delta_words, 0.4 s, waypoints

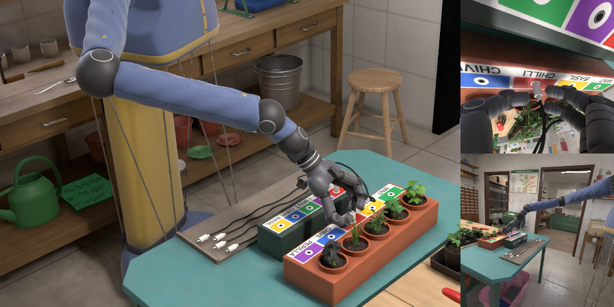R 257 1001 1475, 59 79 -16, 50 -20 84, 23, tips 0 -24 158, 15 22 160, -15 22 160. Base. Camera 1878, -3 47 88, 100 7 0

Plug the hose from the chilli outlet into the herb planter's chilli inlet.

R left 56 up 19 near 5 close 1t500501500i500500500m500500500 B500500500
